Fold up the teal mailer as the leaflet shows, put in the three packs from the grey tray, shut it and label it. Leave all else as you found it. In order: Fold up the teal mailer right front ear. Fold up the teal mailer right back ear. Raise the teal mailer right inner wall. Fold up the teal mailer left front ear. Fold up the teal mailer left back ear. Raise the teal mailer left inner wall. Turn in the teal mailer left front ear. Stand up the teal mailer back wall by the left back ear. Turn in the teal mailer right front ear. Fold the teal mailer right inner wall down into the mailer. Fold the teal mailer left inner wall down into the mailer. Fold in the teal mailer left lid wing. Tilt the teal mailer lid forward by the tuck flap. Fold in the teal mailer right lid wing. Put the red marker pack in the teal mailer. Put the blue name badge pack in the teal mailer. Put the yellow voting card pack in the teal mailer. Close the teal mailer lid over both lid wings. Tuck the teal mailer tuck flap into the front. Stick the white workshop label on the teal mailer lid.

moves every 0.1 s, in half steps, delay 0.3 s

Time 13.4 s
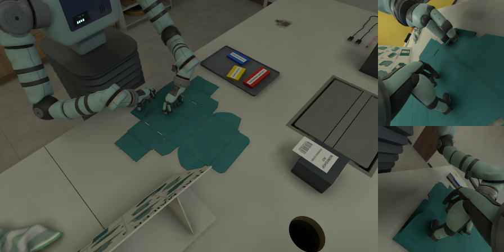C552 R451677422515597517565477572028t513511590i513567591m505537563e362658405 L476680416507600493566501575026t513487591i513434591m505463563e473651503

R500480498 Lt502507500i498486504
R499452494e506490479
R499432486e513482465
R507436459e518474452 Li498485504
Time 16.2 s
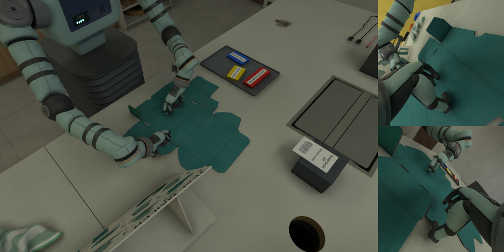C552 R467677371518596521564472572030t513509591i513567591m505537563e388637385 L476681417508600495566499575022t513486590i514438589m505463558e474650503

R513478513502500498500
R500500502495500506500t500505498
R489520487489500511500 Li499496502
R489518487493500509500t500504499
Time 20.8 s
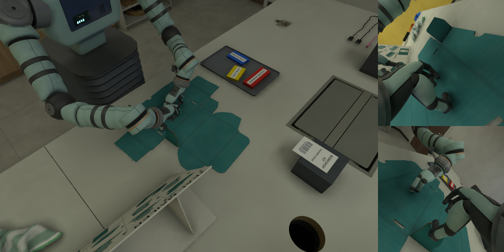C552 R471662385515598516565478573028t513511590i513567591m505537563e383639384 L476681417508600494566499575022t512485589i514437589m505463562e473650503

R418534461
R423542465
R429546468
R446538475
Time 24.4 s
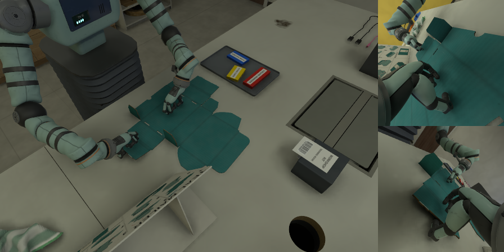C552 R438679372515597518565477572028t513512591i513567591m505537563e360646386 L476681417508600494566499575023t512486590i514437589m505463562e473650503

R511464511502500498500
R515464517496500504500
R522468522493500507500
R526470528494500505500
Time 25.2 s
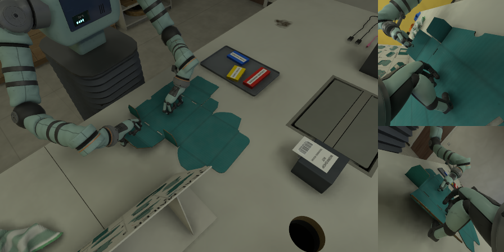C552 R444666379518596520564473572028t513511591i513567591m505537563e362644383 L476681417508600494566499575023t512486590i514437589m505463562e474650503

R542466547515500489500e530512518
R542474547515500489500t500501499e530514522
R540484545511500491500
R538492541507500493500
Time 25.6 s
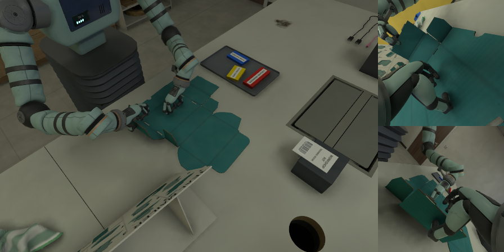C552 R453656388523594526563466570028t513511591i513567591m505537563e368645385 L476681417508600494566499575023t512486590i514437589m505463562e474651503

R522492524502500498500m500499499
R504484504494500505500
R495464492485500513500t500501500
R493452489479500518500
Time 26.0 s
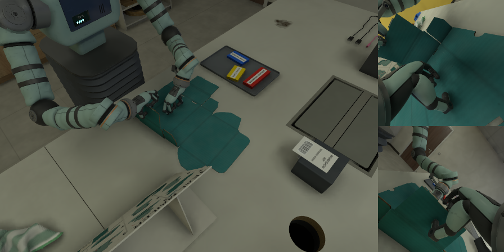C552 R461653397528591532561458567029t513511590i513567591m505538563e373646388 L476681417508600494566499575023t512486590i514437589m505463562e474651503

R493456491481500518500
R495466494485500513500 L502520502
R502482500493500507500t500499500 L502510504
R506498505 L505496510
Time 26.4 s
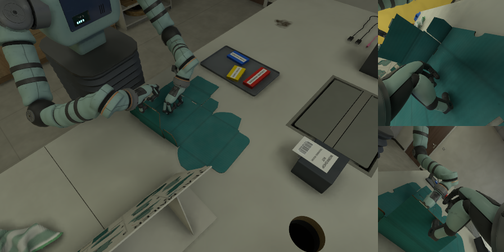C552 R460645396518596521564472572027t513512590i513567591m505536562e375638380 L476681417508600494566499575023t512486590i514437589m505463562e474651503

R509508513 L509476531497500506500
R512516521e514516521 L509456557493500513500
R517534535498500500500 L507452584491502517500t500501500i500499500m500500501
R524556546494500503500 L507462600490502519500t500501500
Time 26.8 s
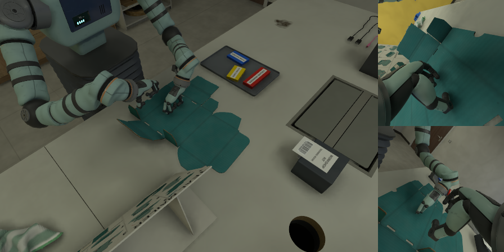C552 R460643396514598516566479573028t513512590i513567591m505536562e376636378 L477680418507600494566500575025t513487590i513434590m505463562e475651506

R530574548484500505500 L509472606490502521500e498506595
R534586543477500508500 L511482603490502523500e490502591
R531592537475502508500 L512506589493502517500e483502580
R525590532476502506500 L511528575e477504562
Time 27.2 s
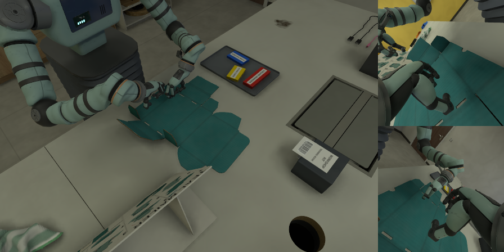C552 R465653403512598513566482573028t513511590i513567591m505536562e381642386 L479671436495599487566513574027t513488590i513433591m505463562e477652525

R512580519484500503500 L507530554
R503564508 L505520532
R498544500 L501510512
R498528498
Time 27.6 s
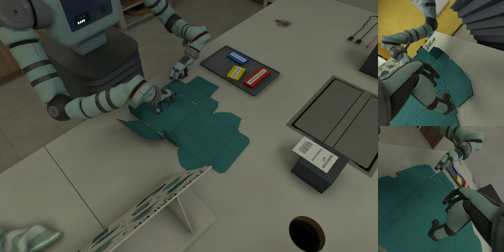C552 R472673410506600496567499575028t513511590i513567591m505536562e385647395 L481674454485597483565523572027t513488590i513433591m505463562e472653540

R498518500
R498522500i500500501
R498524498
Ri500500502 L502500500
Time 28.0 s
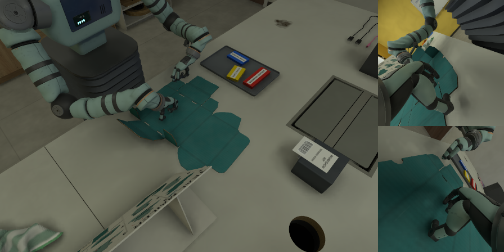C552 R472680411507600494567500575028t513511590i513567590m505536562e384648397 L482676457485597483565522572027t513488590i513433591m505463562e472653541

hold
Rt501500501
hold
hold
Ri499500503 L502498498
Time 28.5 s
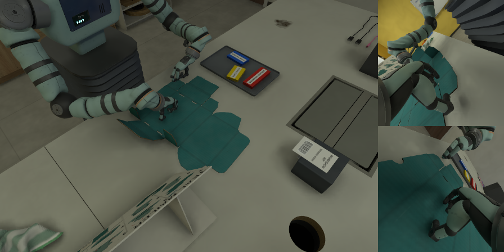C552 R472681411507600494567500574028t513512590i513567590m505536562e384648397 L482676457485598483565522572027t513488590i513433591m505463562e472653541

L502496498
Ri500500503
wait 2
Rt502499500i500500503 L500510498504500498500
L498520496506500495500
Rt502500501 L497520494
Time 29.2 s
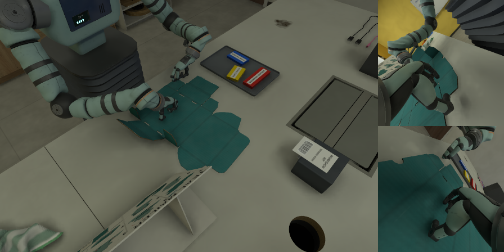C552 R472680411507600494567500575028t513512591i513567591m505536562e384648397 L482676457485598483565522572027t513488590i513433591m505463562e472653541

R498524498 L495514492
Ri500501504 L491506487
L486500483
Ri499501504 L491496489498500502500
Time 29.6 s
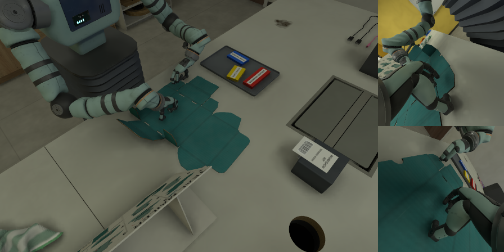C552 R472680411507600494566500575028t513511590i513567591m505536562e384648397 L481679456487598486566519573027t513488590i513433591m505463562e471653540

L495492494493500507500i500500501
L497486494489500509500
Ri499503503 L497478494487500511500
L495474494489500511500t500497499
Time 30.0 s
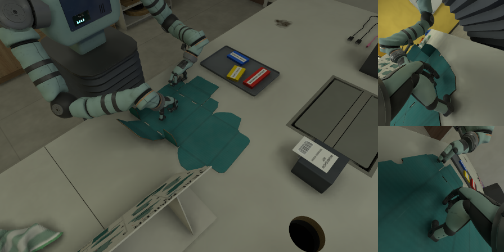C552 R472680411507600494566499575028t513511591i513566591m505536562e384648397 L479680454487598485566520573029t513490591i513433591m505463562e470654539

Ri499504503 L493472491491500511500t500496499e494504497
Rt501500500 L489472487493500507500t500495499
Ri499505503 L489476487498500502500t500495498
L502498500506500495500t500494498
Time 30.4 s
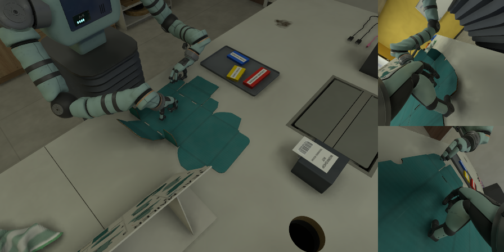C552 R472680411507600494566499575027t513511591i513566591m505536562e384648397 L479675454480595477564531571030t513491591i513433592m505463562e470654539

L513518513511500491500
Ri499505504 L511516511509500493500t500497499
Ri499505504 L506504505t500501501
Lt500503501
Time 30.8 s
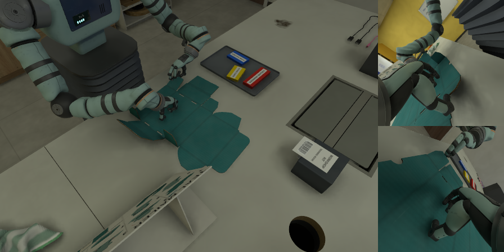C552 R472680411507600495566499575027t513512590i513566591m505536562e384648397 L479672454480595477564530571027t513488590i513433592m505463562e471654539

hold
Ri499506504 L500502498
Rt502498501 L500520498504500498500
L498536498506500495500
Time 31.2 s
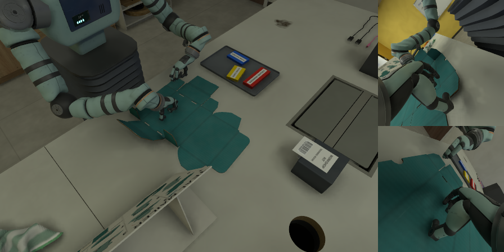C552 R472680411508600495566499575026t513512590i513566591m505536562e384648397 L481674456483597481565526572027t513488590i513433592m505463562e472653540

L493526493
Ri499507504 L491504487
L493492491494500505500
L498484496489500509500
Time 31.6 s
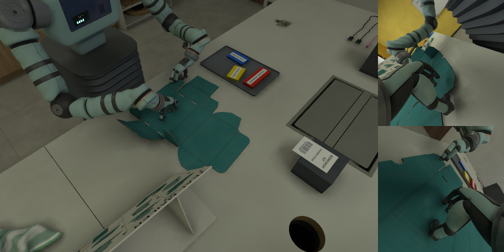C552 R472680411508600495566499575026t513512590i513566591m505536562e384648397 L480680455485597483565523573028t513489591i513433592m505463562e470654539

Rt502497500 L502474498485500513500
L500466496485500515500e494504501
Ri498508504 L493462491489500511500
L486460483
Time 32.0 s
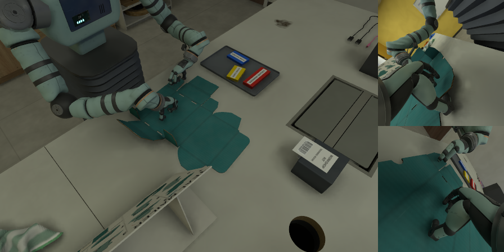C552 R472680411507600495566499575027t513512590i513566591m505536562e384648397 L479677454481596478564529571028t513489591i513433592m505463562e469654540

Rt502497501 L480462476502500498500
Ri498509504 L475468468507500493500t499499500
Ri498510504 L468480461509500491500
L464492457509500491500e503504460
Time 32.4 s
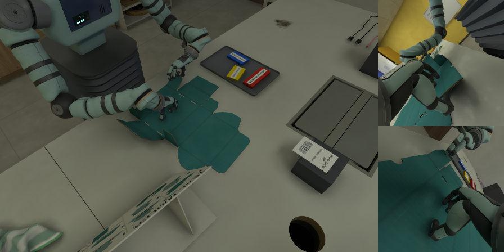C552 R472680411508600495566499575027t513512590i513566591m505536562e384648397 L476669451475593472562538569028t513489591i513433592m505463562e470654538

L462506455511500491500e494508456
L462520455509500493500
Ri498511504 L466534461508500495500
L473540470504500496500
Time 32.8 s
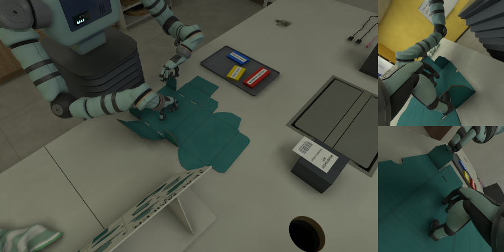C552 R472680411508600495566499575027t513512591i513566591m505536562e384648397 L469666443482596478564528571027t512488591i513433592m505463562e472655529

L482542479t501500500
Rt502496500i498511504 L491538489
L497524494
Ri498512504 L500506498
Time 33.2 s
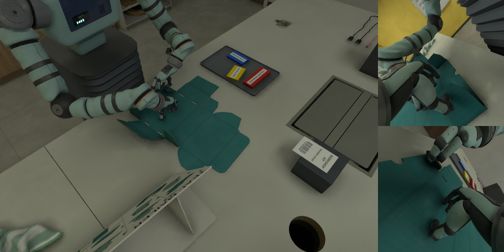C552 R472680411508600495566499575026t513512591i513566591m505536562e384648397 L462674435486598483565522572027t512488591i513433592m505463562e467657524

Rt503495501 L500494500t500501500e496502498
L502478500e504498498
L504450502e524490498
Ri498513504 L514432503e542480494
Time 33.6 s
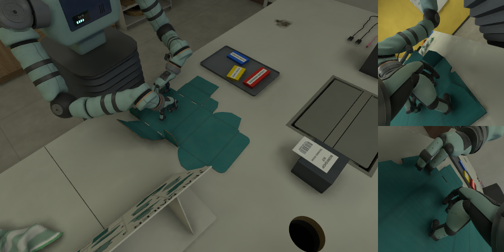C552 R472680411508600495566499575027t513512590i513566591m505536562e384648397 L461677434486598483565522573027t513488590i513433592m505463562e465658523

L542438498e551472490
L572454494e555468485
Rt503494500 L589478488e549468482
L597494486e542470476
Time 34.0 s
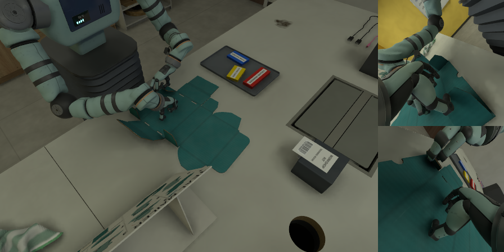C552 R472680411508600495566499575026t513512591i513567591m505536562e384648397 L464666435486598483565522572028t513489590i513433592m505463562e473654522

L601502485e538470473
Rt503494500 L599506483e535470469
Rt503493500i498514503 L597514484e531470465
L593524486e525470462
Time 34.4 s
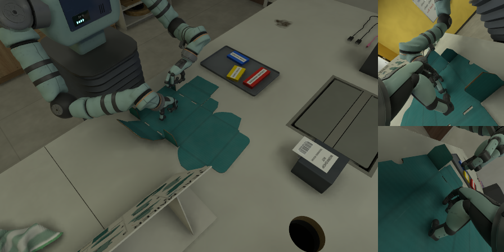C552 R472680411508600495566499575026t513512591i513567591m505536562e384648397 L484662432485597483565523572028t513489590i513433592m505463562e483647517

L585540487
L575552485502498498500
Rt501495500i499507502 L557548487
Rt500501500i500498501m500500499 L540536493
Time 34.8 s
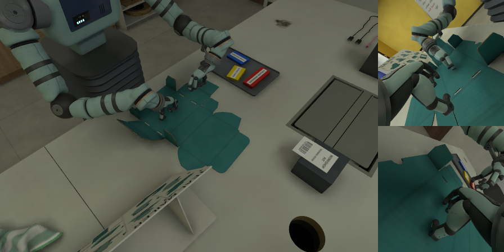C552 R472680411508600495566499575028t513512591i513568591m505536562e384648397 L505666429485597483565523572028t513489590i513433592m505463562e489640508

Rt500505499i501493499m500500497 L518530494503500494500
Rt500507499i501491498 L501526494505500494500
Ri501492499m500500497 L495520494
Rt500504500i500497501m500500497 L495514494502500498500
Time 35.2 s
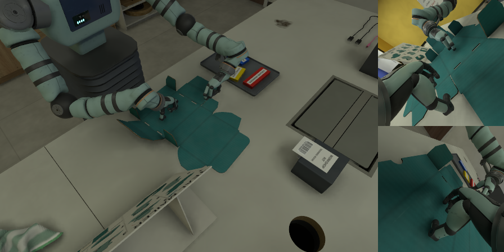C552 R472680411507600494566499575028t513512590i513568591m505537562e384648397 L516676427485598484565522573028t513489590i513433592m505463562e491636501

Rt501501501i500502502 L491508491
Rt501500501m500500497 L489502485
Rt500499501i499504502 L491496489496500502500
Rt500498501m500501500 L495492494493500507500
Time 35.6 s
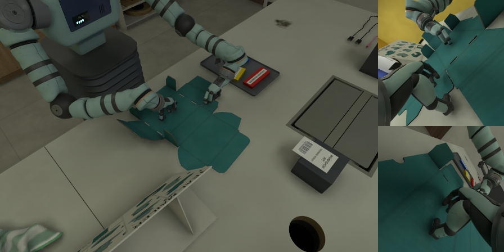C552 R471681410507600494567500574021t512515589i514561589m505537558e384648397 L515680425488598486566519573028t513489590i513433592m505463562e490636500

Ri499505502m500500502 L498486496491500509500t499497499
Rt500498501m500500503 L498480496489500511500t499496499
L495476494487500511500t499495499
Rm500500502 L493474491489500511500
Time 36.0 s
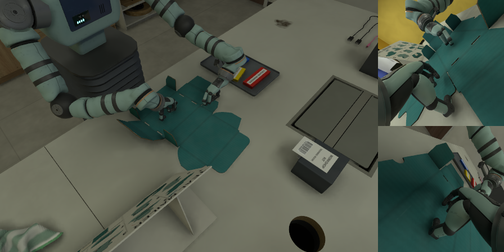C552 R472681410506600493567501575022t513514590i514561589m505537556e384648397 L514679424485597483565523573031t514491591i513433592m505463562e489636499

Ri499504502m500500502 L489474487t499494498
L489478487
L500498500506500495500t499493498
Rm500500501 L511520513511500491500t499495498
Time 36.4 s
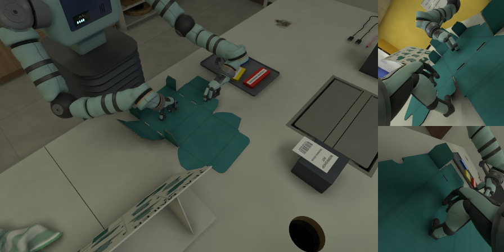C552 R472681411506600493567501575023t513514590i514562589m505537559e385648397 L513673423479595475563533571031t513492592i513433592m505463562e490636500

L511518511509500493500
Rt500498501 L506506505t499500500
Lt500503501
hold
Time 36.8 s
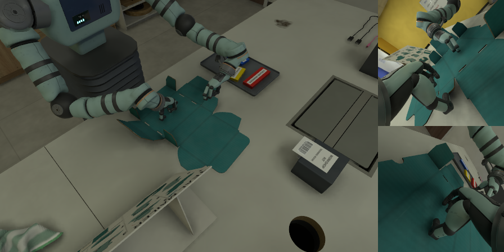C552 R472681410506600494567501575023t513514590i514563590m505537560e385648397 L514674425483597480564526572024t513485589i513433592m505463562e490636501

Ri499504502 Lt501503501
hold
L500500500
hold
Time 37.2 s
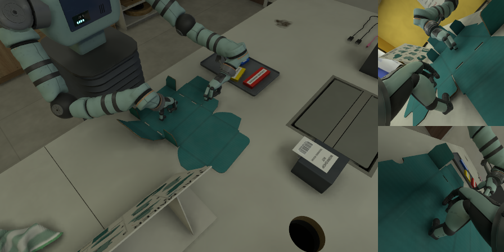C552 R472681411506600494567501575023t513514590i514563590m505537561e385648397 L515674425483597481564525572027t512488590i513433592m505463562e490636501

hold
L502522500502500498500
L500538500506500495500
L495526494
L491506489500500500500
L493494491494500505500
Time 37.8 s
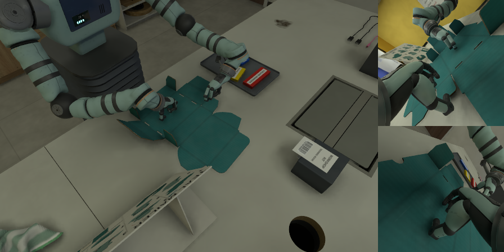C552 R472681411506600494567501575023t513514590i514563590m505537561e385648397 L515678425484597482564524573028t513489591i513433592m505463562e490636500

L498484496489500509500
L500474500485500513500
L498466498485500513500
L493462493489500509500
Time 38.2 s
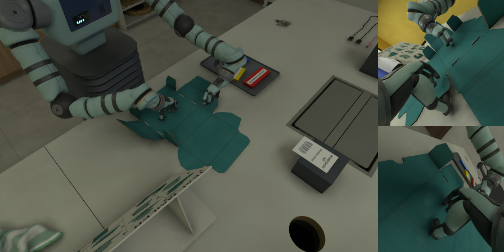C552 R472681411506600494567501575023t513514590i514563590m505537561e385648397 L513679423483597480564526572028t513489591i513433592m505463562e489637499

L489460485494500505500
L480464476502500500500t500499500
L473470468508500495500
L469480463509500491500
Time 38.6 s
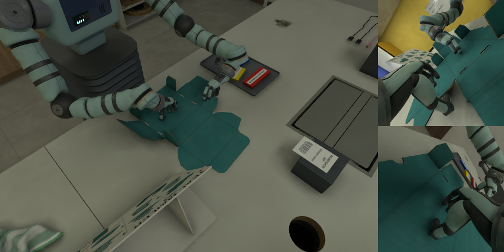C552 R472681411506600494567501575023t513514590i514563590m505537561e385648397 L512671422476593471562537569028t513489591i513433592m505463562e489637500

L464492457509500491500
L462508455511500491500
L462522457509500493500
L469534463508500495500
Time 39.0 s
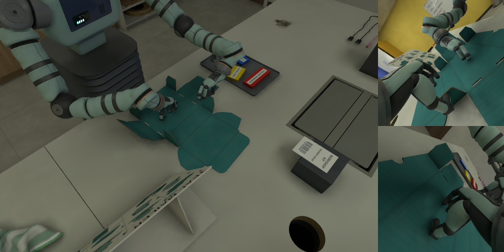C552 R472681411506600494567501575023t513514590i514563590m505537561e385648397 L505666415480595476563531571028t513489591i513433592m505463562e488636496

L475542470504500496500
L482542479
L489538489
L496524496500500500500t500500499
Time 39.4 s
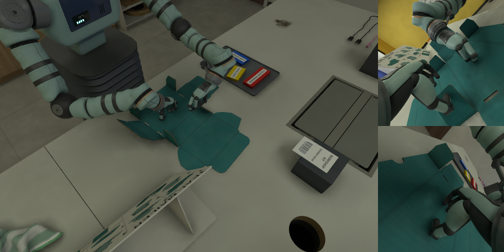C552 R472681411506600494567501575023t513514590i514563590m505537561e385648397 L498672406485597483565523573027t513488591i513433592m505463562e484636490

L500506500
L500496500
L502480500t501501500
L504452504
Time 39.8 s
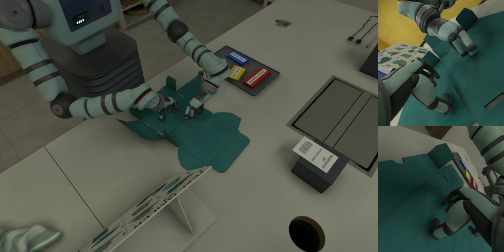C552 R472681411506600493567501575023t513514590i514563590m505537561e385648397 L496678404486598483565522573027t512488590i513433592m505463562e482637488

L507434511t500501500
L517438537t500501500
L523452562
L529474580e515516563
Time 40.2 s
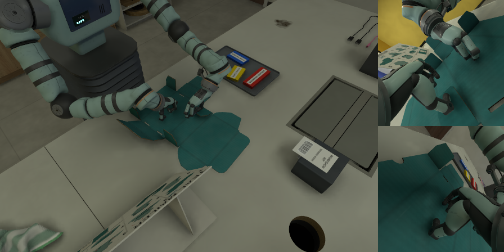C552 R472681411506600494567501575023t513514590i514563590m505537561e385648397 L496671405486598483565522573027t513488590i513433592m505463562e485636490

L532494590
L532506594
L530514594
L530526590
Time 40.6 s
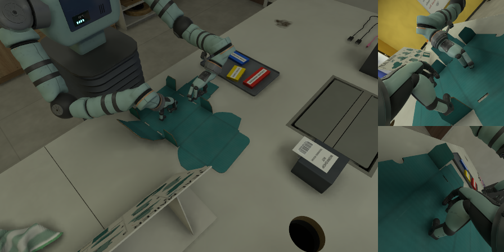C552 R472681411506600494567501575023t513514590i514563590m505537561e385648397 L501662419486598483565522573028t513489590i513433592m505463562e489639504

L528536586
L525542582e489516555
L522544574e486516545
L517538557
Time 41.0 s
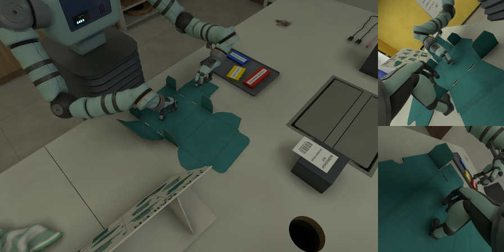C552 R472681411506600494567501575023t513514590i514563590m505537561e385648397 L508666439486597483565522573028t513489590i513433592m505463562e489642520

L511530539
L506526520504500498500
L500524502508500495500
L497520494
